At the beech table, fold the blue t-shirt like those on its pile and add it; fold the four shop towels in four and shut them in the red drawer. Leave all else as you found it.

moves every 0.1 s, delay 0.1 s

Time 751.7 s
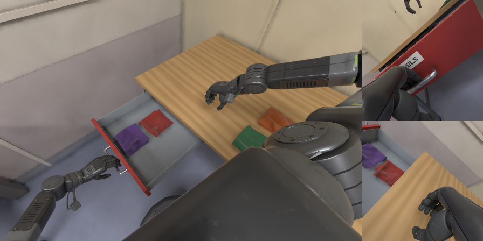C555 R539628359500600500430500571034t515523624i521572625m504572625r487572622l472574609e613539307 L420686307531591529433542438056t515489624i521418626m504418625r487417622l472415609e401615216 E466554

R541506472
R537507472
R534507473499500499500
R528508476
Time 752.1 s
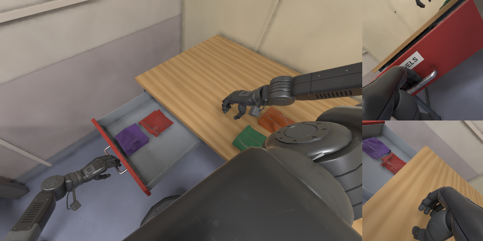C555 R553629350499600500430499572034t515523624i521572625m504572625r487572622l472574609e616528296 L420685307531591529433542438056t515489624i521418626m504418625r487417622l472415609e401615216 E466554

R523508479
R517510483
R513512486
R509515489
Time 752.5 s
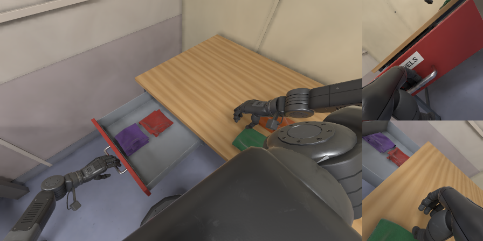C555 R565633339500600500431500572034t515523624i521572625m504572625r487572622l472574609e618526288 L420685307531591529433542438056t515489624i521418626m504418625r487417622l472415609e401615216 E466554

R507517492
R505515494
R503512495
R501508497
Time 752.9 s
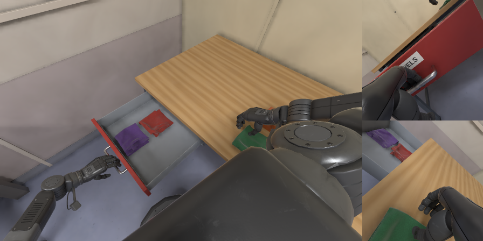C555 R569640336500600499430500572034t515523624i521572625m504572625r487572622l472574609e620532285 L420685307531591529433542438056t515489624i521418626m504418625r487417622l472415609e401615216 E466554

R500505498
hold
hold
hold
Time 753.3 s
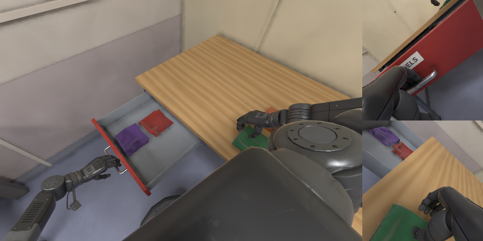C555 R570643335500600499430500572034t515523624i521572625m504572625r487572622l472574609e621534284 L420685307531591529433542438056t515489624i521418626m504418625r487417622l472415609e401615216 E466554

hold
hold
R497499500
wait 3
R499506501
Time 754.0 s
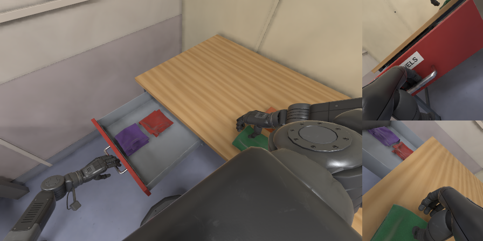C555 R569643335500600499430501572034t515523624i521572625m504572625r487572622l472574609e621534284 L420685307531591529433542438056t515489624i521418626m504418625r487417622l472415609e401615216 E466554

R499512501
R499514500
R499512500
R498509500
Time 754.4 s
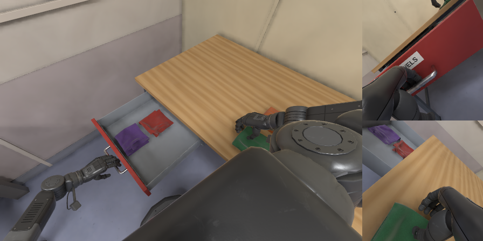C555 R569647335500600499430500572034t515523624i521572625m504572625r487572622l472574609e622539284 L420685307531591529433542438056t515489624i521418626m504418625r487417622l472415609e401615216 E466554

R498506500
hold
R500500500
hold
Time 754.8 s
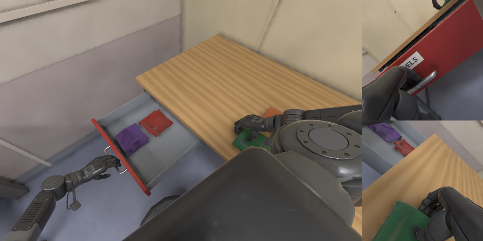C555 R569650335500600499430500572034t515523624i521572625m504572625r487572622l472574609e622542284 L420685307531591529433542439056t515489624i521418626m504418625r487417622l472415609e401615216 E466554

Rt500499500
hold
R499500500
R499501500
R499502500
R499502500
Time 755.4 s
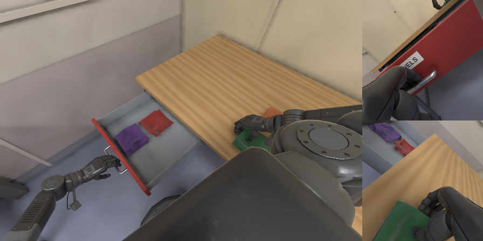C555 R569650335500600499430500572034t515523624i521572625m504572625r487572622l472574609e623542284 L420685307531591529433542438056t515489624i521418626m504418625r487417622l472415609e401615216 E466554

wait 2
Rt500499501
hold
Rt500501500i500499500m500499500r500495500l500496500
R500501499t501508498i500495499m500497499r500493500l500494500
R501501499t500503500i500496500m500496500r500497500l500497500
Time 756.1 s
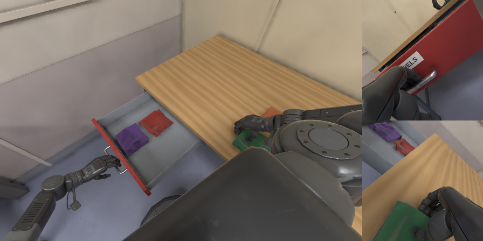C555 R569650335500600499430501572033t515523624i521571625m504571625r487570622l472572609e623542285 L420685307531591529433542439056t515489624i521418626m504418625r487417622l472415609e401615216 E466554

R501501499t501506499i500498500m500499500r500498500l500497500
Rt501513497i500495499m500497499r500498500l500498500
R500501499t502522493i500490497m500495498r500497500l500497500
R500501499t502519494
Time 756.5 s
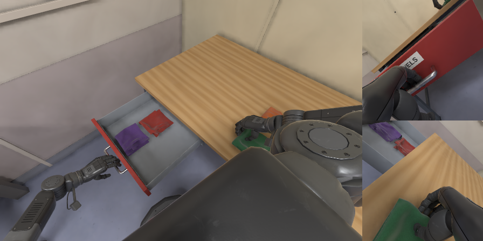C555 R570650334500600499430501572020t515532622i521566625m504568624r487566622l472568609e623542284 L420685307531591529433542439056t515489624i521418626m504418625r487417622l472415609e401615216 E466554

R501500499t501512496i500493498m500495499r500497500l500497500
R500500499i500495499l500497500
R500501498t500505499i500494499m500497500r500497500
R500502498t500506499m500497500r500497500l500497500
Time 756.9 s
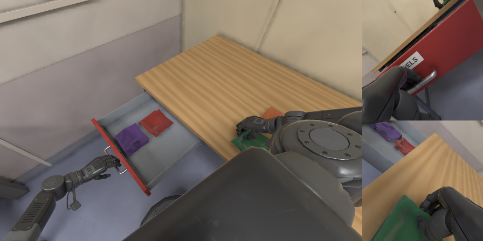C555 R570651334500600499430500572003t517544619i521561623m504563623r487563622l472565609e623542283 L420685307531591529433542439056t515489624i521418626m504418625r487417622l472415609e401615216 E466554

R501502498t500507498i499493498m500496499
Rt500508498i499492498m500495499r500497499l500497500
R501503498
R502502498i500491498
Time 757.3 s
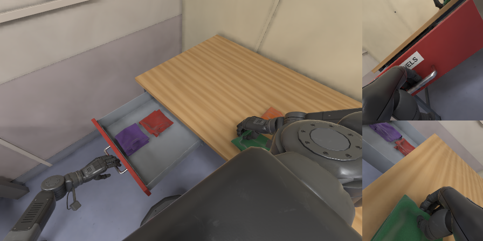C555 R571651333500600500430500572002t517544620i521561624m504562624r487560622l472561609e623543283 L420685307531591529433542438056t515489624i521418626m504418625r487417622l472415609e401615216 E466554

Rt501509497i500490498m501495499r500498500l501498500
R502502498i500489497r500498500
R502503497t500509496r500497500
R502502497t500510496i499488496m500495498l500498500
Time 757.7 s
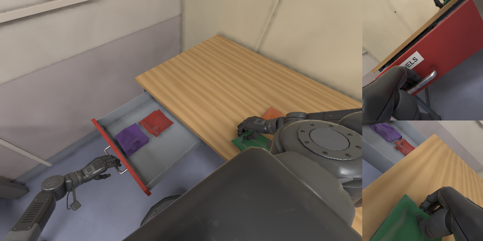C555 R571650333499600500430500572001t517545621i521561625m504560624r487558622l473559609e623542282 L420686307531591529433542438056t515489624i521418626m504418625r487417622l472415609e401615216 E466554

hold
hold
Rm500495499r500499500
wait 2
Rr500499500
Rt501511495
hold
Re501503497
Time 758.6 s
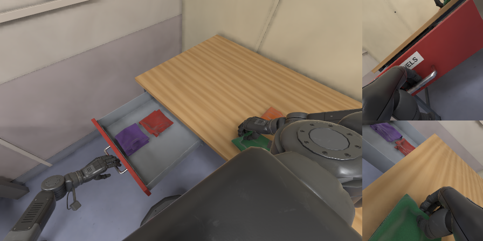C555 R571650333500600500430500572000t517545621i520561625m504559625r487556622l473558609e623542282 L420685307531591529433542439056t515489624i521418626m504418625r487417622l472415609e401615216 E466554

R501501499i500487496
R500498499
R499495500r500499500l500499500
R498492502m501495498
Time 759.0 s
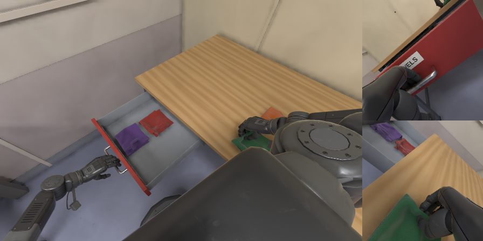C555 R572650332500600500430500572000t517545621i521561625m504559625r487556622l473558609e623542281 L420685307531591529433542438056t515489624i521418626m504418625r487417622l472415609e401614216 E466554

R496489503499500499500t500512495r500499500
R495486504
R493483505499500498500m500495498
R493481507499500498500e496483506
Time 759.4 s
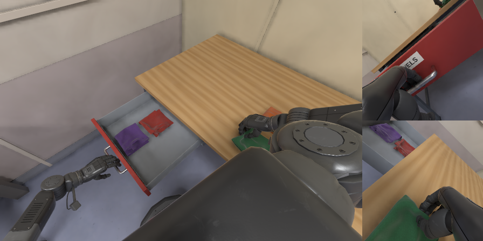C555 R571646333501600499430501572000t517544621i521560625m505559625r487555622l472557609e622538283 L420685307531591529433542439056t515489624i521418626m504418625r487417622l472415609e401614216 E466554

R492479510498500498500e494482510
R489478512i499487496e493481512
R486477514498500499500
R483475518498500498500m500495498r500499500l500499500
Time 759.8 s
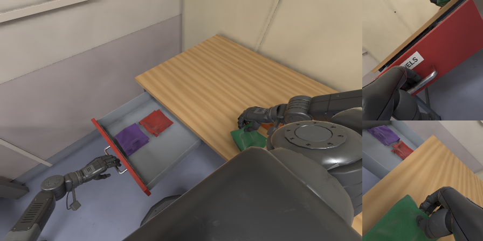C555 R568638337503600497431505572000t517544621i521560625m504558625r487555622l472557609e620531286 L420685307531591529433542438056t515489624i521418626m504418625r487417622l472415609e401614216 E466554

R481475521t501513495
R478475524499500498500m500495498
R476475525498500498500i500487495
R474477525498500498500t501514494m501494498e497506515
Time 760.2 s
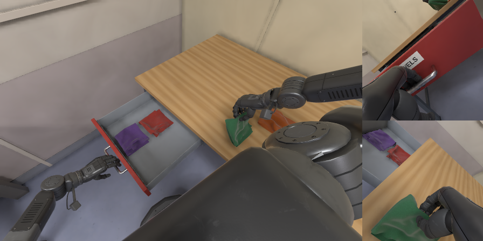C555 R561628345506600495431508572000t517544621i520560626m504558625r487554622l472556609e616524293 L420685307531591529433542438056t515489624i521418626m504418625r487417622l472415609e401614216 E466554

R473478525498500498500i500486495r500499500l500499500e499515515
R471479526498500498500
R469480525498500498500m500494497
R467482524498500498500 L499500500
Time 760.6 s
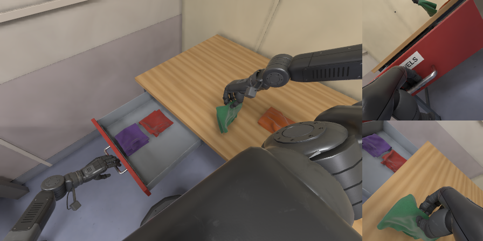C555 R551620355508599491431512571000t517544622i521560626m505558625r487553622l472555609e615528300 L420685307531591529433542438056t515489624i521418626m504418625r487417622l472415609e401614216 E466554

R466485522498500498500
R466489520498500498500
R467493517498500497500
R465497513498500497500
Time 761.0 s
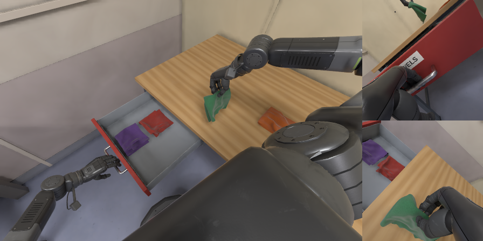C555 R537614364511599488431517571000t517544622i521560626m504558625r487553622l472555609e611542311 L420685307531591529433542438056t515489624i521418626m504418625r487417622l472415609e401614216 E466554

R460499510
R456499505499500498500
R454499501498500497500
R454499495498500497500
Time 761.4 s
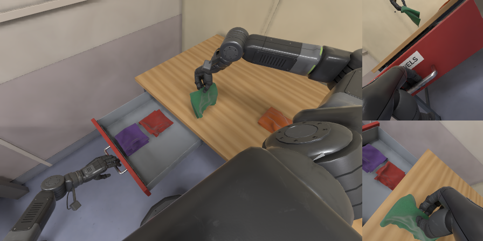C555 R522613368514598485432521570000t517544622i521560626m504558625r487553622l472555609e602559323 L420685307531591529433542438056t515489624i521418626m504418625r487417622l472415609e401614216 E466554

R456499490498500498500
R461499484498500498500
R466501478498500498500
R468504472498500497500
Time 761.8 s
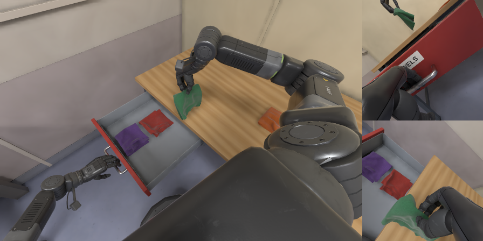C555 R505613365518597481433526570000t517544622i521560626m504558625r487553622l472555609e587572333 L420686307531591529433542438056t515489624i521418626m504418625r487417622l472415609e401614216 E466554

R469508468498500498500e473514510
R471513467498499498500e474514508
R475516469498499498500t500515494e476514505
R482518475497500498500
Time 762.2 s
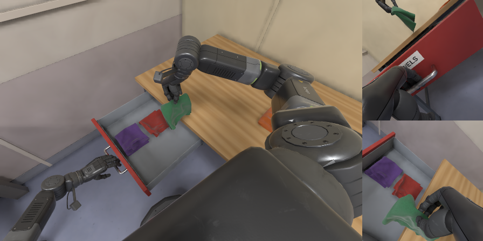C555 R493617353521595479434530569000t517544622i521560626m504558625r487553622l472555609e576578337 L420685307531591529433542438056t515489624i521418626m504418625r487417622l472415609e401614216 E466554

R490520480498500498500
R499523483
R505524484r500499500
R508524485499499500500
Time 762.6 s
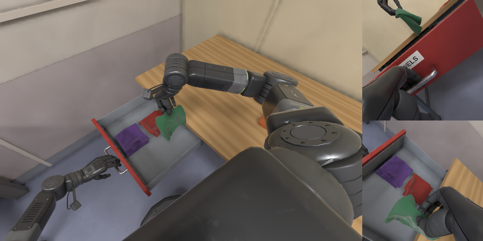C555 R488626344524594476434533567000t517544622i521560626m504558625r487553622l472555609e571583337 L420686307531591529434542438056t515489624i521418626m504418625r487417622l472415609e402615216 E466554

R509524485
R509523485
R509521486
R508518488
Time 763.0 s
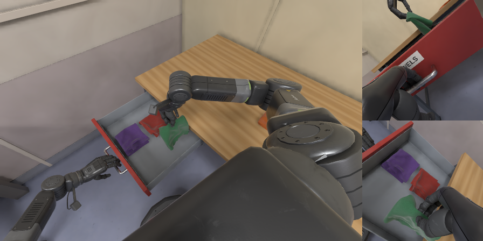C555 R492636338524594476434534567000t517544622i521560626m504558625r487552622l472555609e575586333 L420686307531591529434542438056t515489624i521418626m504418625r487417622l472415609e402615216 E466554

R508516490
R507513492
R505510494500499499500
R503506496
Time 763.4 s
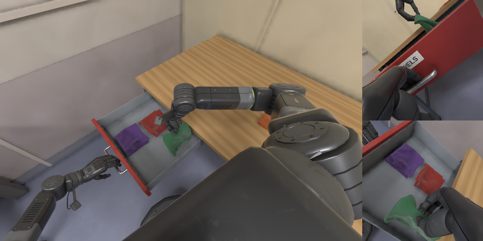C555 R495643334524594476434534567000t517544622i521560626m504558625r487552622l472555609e579588331 L420686307531591529434542438056t515489624i521418626m504418625r487417622l472415609e402615216 E466554

R501503497
hold
hold
hold
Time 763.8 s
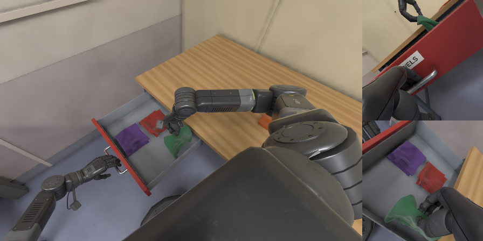C555 R496645333525594476433535566000t517544622i521560626m504558625r487552622l472555609e579589330 L420686307531591529434542438056t515489624i521418626m504418625r487417622l472415609e402615216 E466554

R500499500
hold
R501499500
R501499499
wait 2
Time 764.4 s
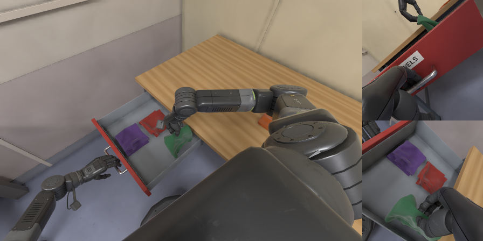C555 R496645333525594476433535566000t517544622i521560626m504558625r487552622l472555609e579588330 L420686307531591529434542438056t515489624i521418626m504418625r487417622l472415609e402615216 E466554

hold
hold
hold
hold
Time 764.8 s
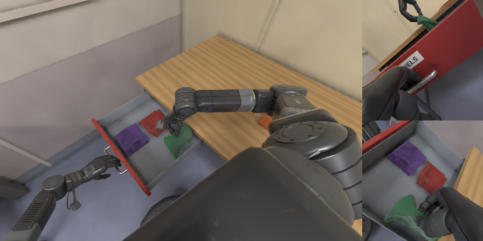C555 R496645333525594476433535566000t517544622i521560626m504558625r487552622l472555609e579588330 L420686307531591529434542438056t515489624i521418626m504418625r487417622l472415609e402615216 E466554

hold
R500501500
R500503500
R500507499499500500500
R499511499
R499515500499501499500
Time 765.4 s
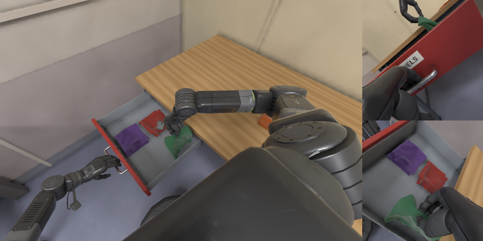C555 R496646333525594476433535566000t517544622i521560626m504558625r487552622l472555609e580589330 L420686307531591529434542438056t515489624i521418626m504418625r487417622l472415609e402615216 E466554

R499518501499501499500
R498520502498500499500
R497521504498500498500
R495520507498500498500
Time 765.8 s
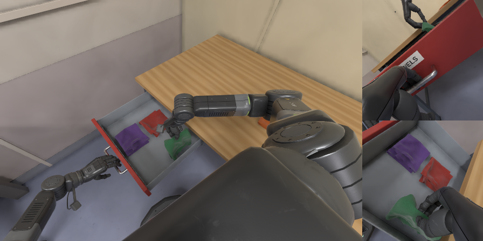C555 R495655334526593473434538565000t517544622i521560626m504558625r487552622l472555609e578592329 L420686307531591529434542438056t515489624i521418626m504418625r487417622l472415609e402615216 E466554

R493520510498500498500
R492519512498500498500
R491519513498500498500
R491518513499500498500
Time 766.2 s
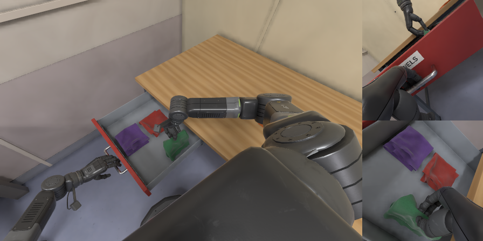C555 R493663338529591470436542564000t517544622i521560626m504558625r487552622l472555609e573596329 L420686307531591529434542438056t515489624i521418626m504418625r487417622l472415609e402615216 E466554

R491517513499500498500
R491517513499500498500e482505504
R490517513499500499500
R489517513499500499500
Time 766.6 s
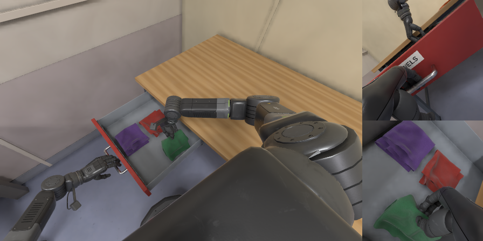C555 R489671344532589468437545563000t517544622i521560626m504558625r487552622l472555609e566599329 L420686307531591529434542438056t515489624i521418626m504418625r487417622l472415609e402614216 E466554

R490516513499501499500
R491515513
R492513512
R492511509
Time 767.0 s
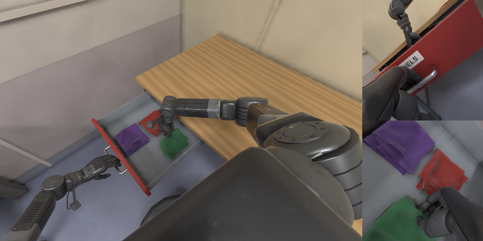C555 R485677349533588466438547563000t517544622i521560626m504558625r487552622l472555609e558601330 L420686307531591529434542438056t515489624i521418626m504418625r487417622l472415609e402614216 E466554

R494508507500501500500
R496505504
R498503503
hold
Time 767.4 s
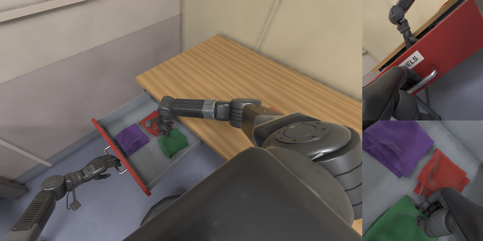C555 R483681352533588466439548563000t517544622i521560626m504558625r487552622l472555609e554602330 L420686307531591529434542438056t515489624i521418626m504418625r487417622l472415609e402614216 E466554

hold
hold
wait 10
R499499501501500501500t500513495r500501500
R498499502t499504498i499492497m500498499r500504500l500503500
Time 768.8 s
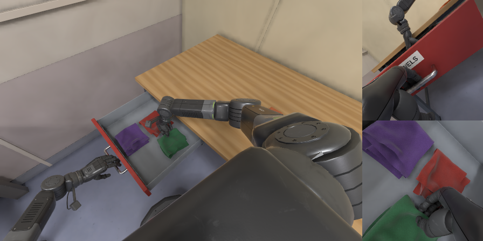C555 R483681352533588466439547563000t517544622i521560626m504558625r487552622l472555609e553603329 L420686307531591529434542438056t515489624i521418626m504418625r487417622l472415609e402614216 E466554

R497497503503500503500t498492501i500500499m500503500r500509500l500507500
R496496503505500505500t498490502l500507500
R497496502507500506500t498484502i500508500m500509500r500509500l500509500
R498496501508500507500t499492501i500504500m500503500r500504500l500505500
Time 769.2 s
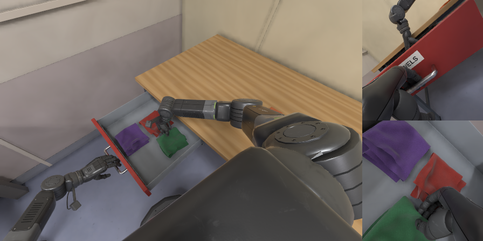C555 R481680354528591470436541565009t516536624i521560625m504560625r487560622l472561609e555603329 L420686307531591529434542438056t515489624i521418626m504418625r487417622l472415609e402614216 E466554

R499494500508500508500t500492500i500507500m500507500r500507500l500508500
R499491499508500508500t500498500i500502500m500502500r500503500l500504500
R500484496507500507500t500494500i500506500m500506500r500507500l500507500
R501476495506501506500t500497500i500502500m500502500r500503500l500503500
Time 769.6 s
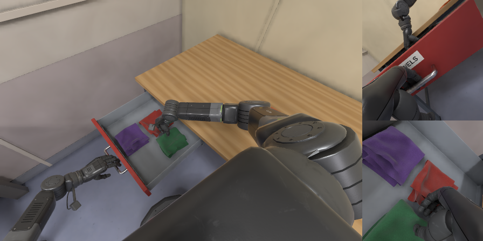C555 R480678354518596481433526569025t515527624i521566625m504567625r487567622l472569609e560603328 L420686307531591529434542438056t515489624i521418626m504418625r487417622l472415609e402614216 E466554

R500471495505500505500t500496500i500504500m500504500r500504500l500504500
R499470496504500504500
R499471497503500503500
R498472498502500502500e507489506
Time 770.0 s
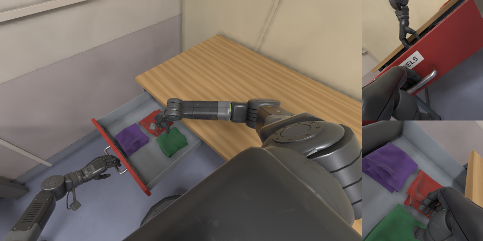C555 R480667353511599488431517571033t515523624i521571625m504571625r487571622l472573609e567601327 L420686307531591529434542438056t515489624i521418626m504418625r487417622l472415609e402614216 E466554

R497472499502500502500
R496472500502500502500
R496473501502500502500
R495472502502500502500
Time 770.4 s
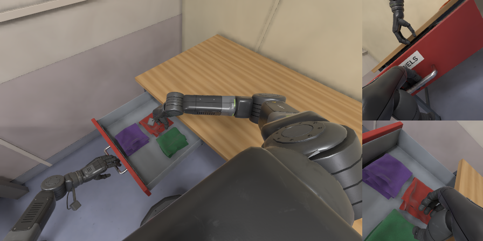C555 R478656353508599491431513571033t515523624i521571625m504571625r487571622l472574609e569597329 L420686307531591529434542438056t515489624i521418626m504418625r487417622l472415609e402614216 E466554

R495474503502500501500
R495476503502500501500
R496482502501500501500
R497488501
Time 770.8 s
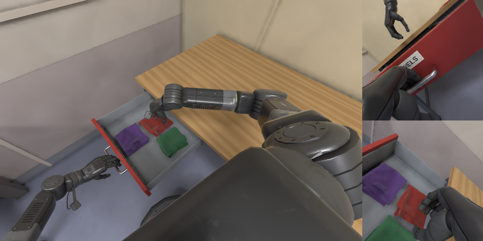C555 R476646354506600493431509572033t515523624i521571625m504571625r487571622l472574609e569594331 L420686307531591529434542438056t515489624i521418626m504418625r487417622l472415609e402614216 E466554

R499494500
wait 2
R500499500
hold
R501498500
R501497500
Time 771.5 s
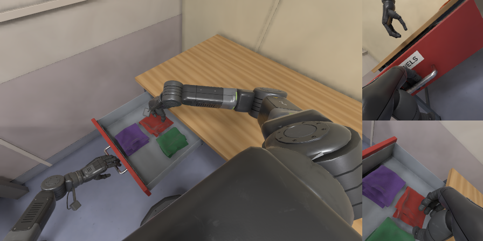C555 R476644355506600493431509572033t515523624i521571625m504571625r487571622l472574609e569593332 L420686307531591529434542438056t515489624i521418626m504418625r487417622l472415609e402614216 E466554

R503493501
R504489501500500501500
R507485502501500501500
R509481503
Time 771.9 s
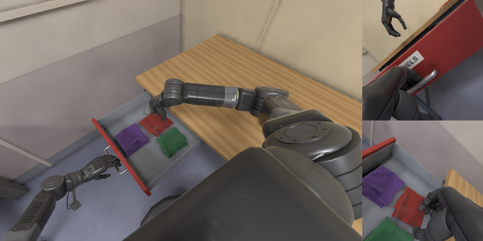C555 R477642355506600493431509572033t515523624i521571625m504571625r487571622l472574609e570592332 L420686307531591529434542438056t515489624i521418626m504418625r487417622l472415609e402614216 E466554

R512479505502500501500t500502500l500499500
R514478506t501507499i500498500m500499500
R518482507501500501500t500502500i500501500m500499500
R522487508501500501500t500498500i500500501
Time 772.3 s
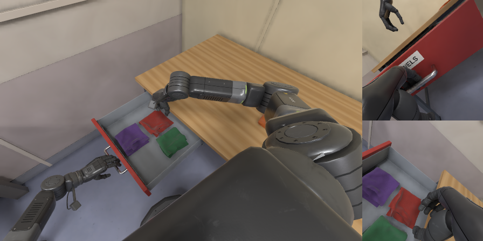C555 R481634357504600495431506572031t515525624i521571625m504571625r487571622l472573609e575588333 L420686307531591529434542438056t515489624i521418626m504418625r487417622l472415609e402614216 E466554

R528492509501500501500
R534493510501500501500i500499500
R538493511
R541493510501500501500
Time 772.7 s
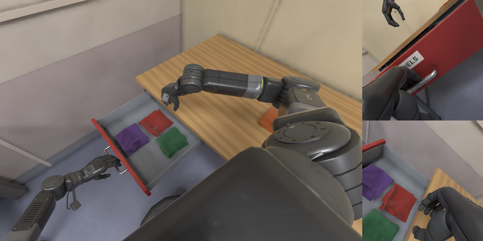C555 R492630361503600497431504572032t515523624i521571626m504570625r487571622l472573609e585581330 L420686307531591529434542438056t515489624i521418626m504418625r487417622l472415609e402614216 E466554

R544494510
R546495509
R548496509500500501500
R548497508501500501500
